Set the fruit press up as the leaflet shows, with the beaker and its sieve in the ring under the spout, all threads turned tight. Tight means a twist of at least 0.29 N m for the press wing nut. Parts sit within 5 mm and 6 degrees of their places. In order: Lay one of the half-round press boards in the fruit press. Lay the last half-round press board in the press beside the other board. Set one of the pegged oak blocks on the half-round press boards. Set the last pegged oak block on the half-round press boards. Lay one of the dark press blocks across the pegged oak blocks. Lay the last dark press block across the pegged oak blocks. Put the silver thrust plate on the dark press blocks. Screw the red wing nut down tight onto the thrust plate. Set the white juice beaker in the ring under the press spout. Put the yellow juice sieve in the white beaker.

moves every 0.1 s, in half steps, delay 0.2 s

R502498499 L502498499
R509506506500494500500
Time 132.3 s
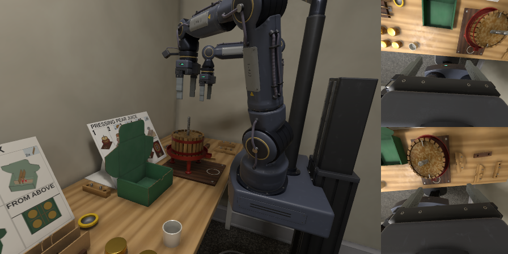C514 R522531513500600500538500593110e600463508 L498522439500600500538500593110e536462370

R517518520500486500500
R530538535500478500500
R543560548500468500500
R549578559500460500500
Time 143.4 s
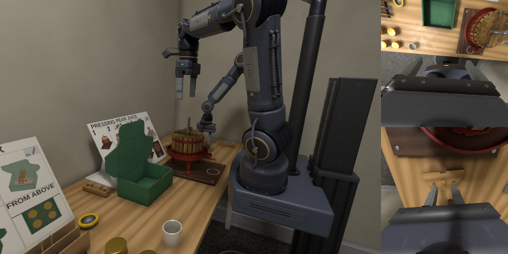C514 R530606541500600500404500527035e572481532 L498522439500600500538500593110e536462370

R502522499
hold
hold
hold
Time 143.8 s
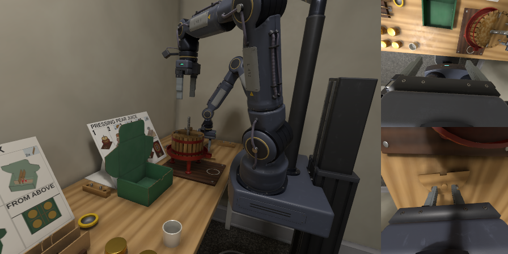C514 R530612542500600500404500527035e568485534 L498522439500600500538500593110e536462370

R501512502
R501524502500498500500
R502528499
R502522499500500500465
R502512499
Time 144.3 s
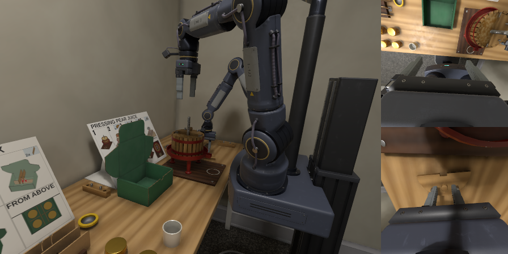C514 R530615542500600500404500527035e565488535 L498522439500600500538500593110e536462370

R502504499
hold
hold
hold
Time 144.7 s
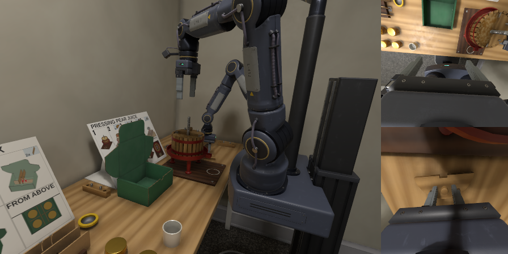C514 R531618542500600500404500527026e564489536 L498522439500600500538500593110e536462370

hold
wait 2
R503474498500512500500
R504448500500528500500
R507426500500550500500
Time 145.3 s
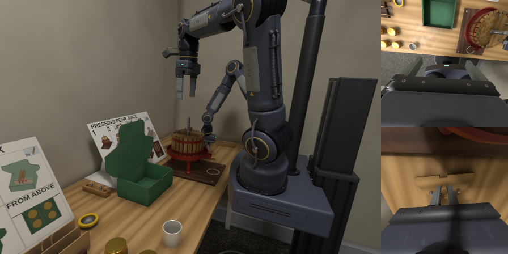C514 R531618542500600500404500528017e565487535 L498522439500600500538500593110e536462370

R510414501502570499500
R509404499502582499500
R506404494500582500500
R500398493500584500500
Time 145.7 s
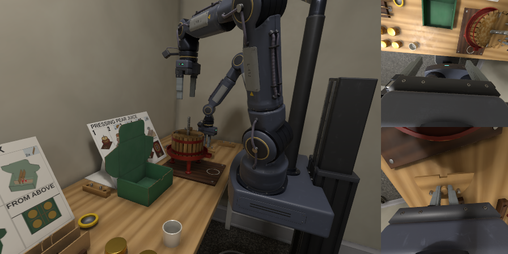C514 R532601542500600501425500566017e574475526 L498522439500600500538500593110e536462370

R495396492500584500500
R486398485500582500500
R479396478499582498500
R472394471499582498500
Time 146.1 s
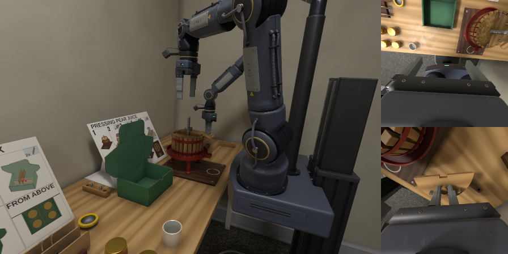C514 R531578541500600501479499598017e585466515 L498522439500600500538500593110e536462370

R466400462500580500500
R461412451500580500500
R457422440500582500500
R455440429500582500500
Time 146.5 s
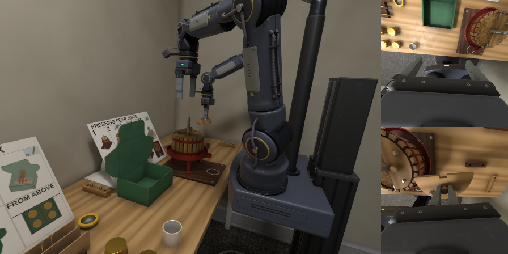C514 R524556534501600500541500591017e591463509 L498522439500600500538500593110e536462370

R451450420500584500500
R453466416500582500500
R452476410499582503500
R452484407499582503500
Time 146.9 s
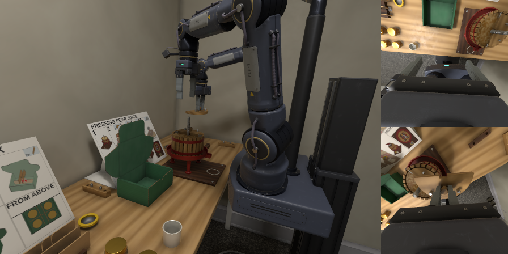C514 R514543518501600500587499550017e586462505 L498522439500600500538500593110e536462370

R453492404500582500500
R457502414500576500500
R459514422501570502500
R475542454499546503500
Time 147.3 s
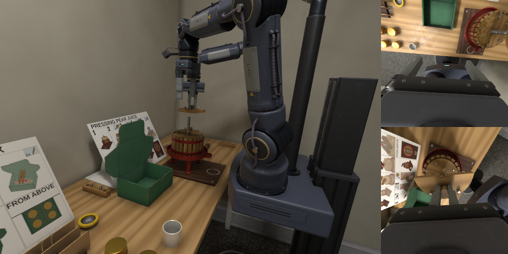C514 R502541498501600500600499490017e576462499 L498522439500600500538500593110e536462370

R492568484498520501500
R500584500
R503582505
R505568504
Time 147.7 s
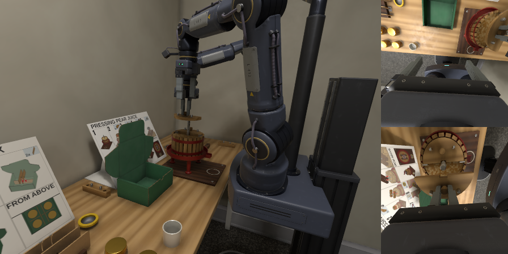C514 R497552489500600500593499462017e568464495 L498522439500600500538500593110e536462370

R504550502
R503526501
hold
hold
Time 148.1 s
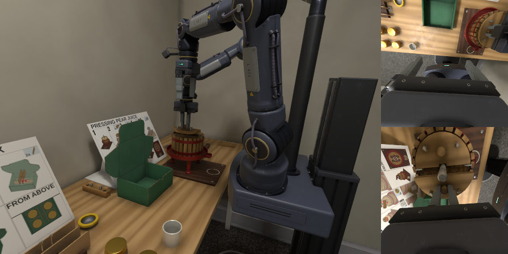C514 R498566490500600499593499463017e564466495 L498522439500600500538500593110e536462370

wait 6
R503498501
hold
hold
hold
R504500502
R503502505
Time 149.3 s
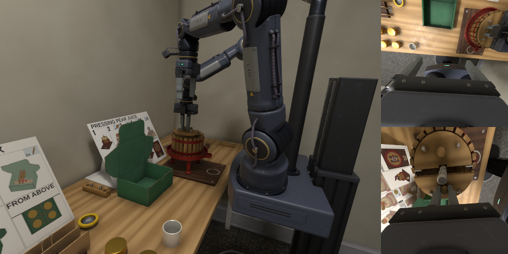C514 R498567490500600499593500463017e564466495 L498522439500600500538500593110e536462370

R505504508
R505504508
R504506507
R504508502
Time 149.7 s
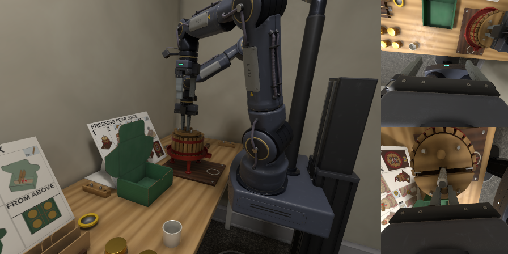C514 R498568492500600499593500463017e564466496 L498522439500600500538500593110e536462370

R503510501
R503510501
R503510501
R502508499
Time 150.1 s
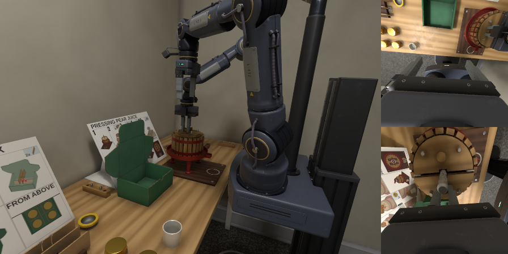C514 R499570492500600499593500463017e563466496 L498522439500600500538500593110e536462370

R502508499
R503508501
R503506501
R503498501
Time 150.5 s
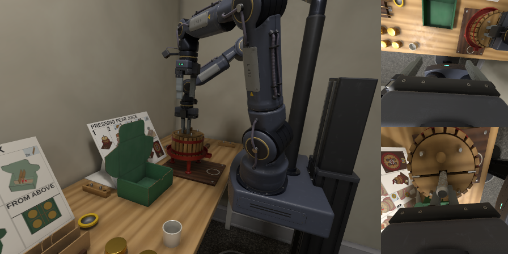C514 R499572492500600499593500463017e562467496 L498522439500600500538500593110e536462370

hold
R502498499
hold
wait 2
R502498499500500500511
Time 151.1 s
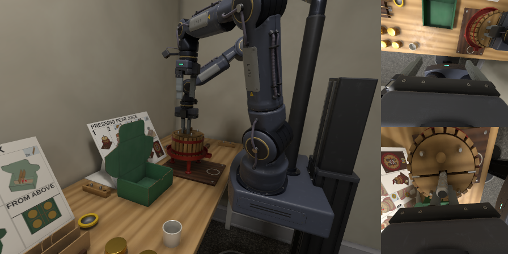C514 R499572492500600499593500463017e562467496 L498522439500600500538500593110e536462370

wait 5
R503500501
hold
hold
hold
R503462501
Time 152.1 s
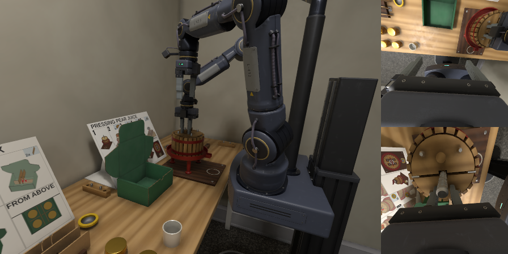C514 R499572492500600499593500463028e562467496 L498522439500600500538500593110e536462370

R504422502
R507398507500496500500
R511392517500490500500
R518416531500482500500
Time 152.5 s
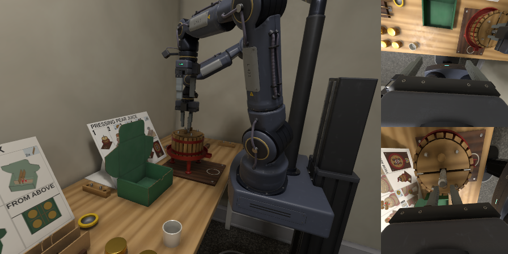C514 R499558493500600499593500464028e570464497 L498522439500600500538500593110e536462370

R527446549500474500500
R541492571502464499500
R555526593502454499500
R559542600500452500500
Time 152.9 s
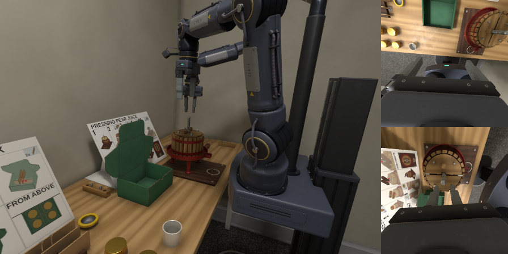C514 R505546504500600500599500483028e580462501 L498522439500600500538500593110e536462370

R563548602500450500500
R564552604500450500500
R563554602500448500516
R562556600502446499500
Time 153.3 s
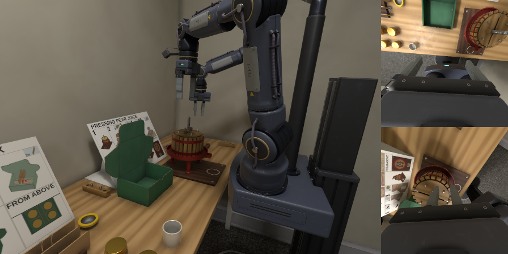C514 R519557526500600499598500520028e586463507 L498522439500600500538500593110e536462370

R563560598503444501500
R559562593501444502500
R559566593500444500500
R559566593502446499500
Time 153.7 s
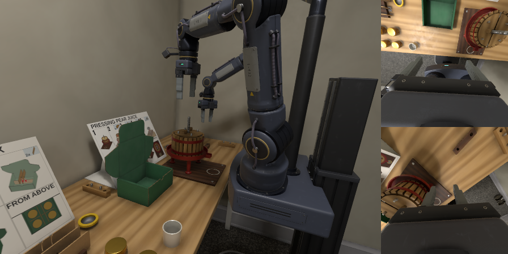C514 R532570548500600499581501558044e586466514 L498522439500600500538500593110e536462370

R562566593502452499500
R563562590501462502500
R564560592501468502500
R567560593503472501500
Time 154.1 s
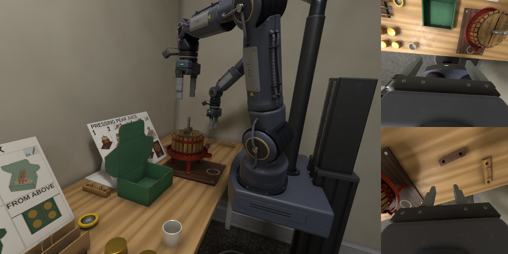C514 R546585568500600499556501583044e583473525 L498522439500600500538500593110e536462370

R563556588502478499500
R558556584500482500500
R556556580501484502500
R547552565503488501500
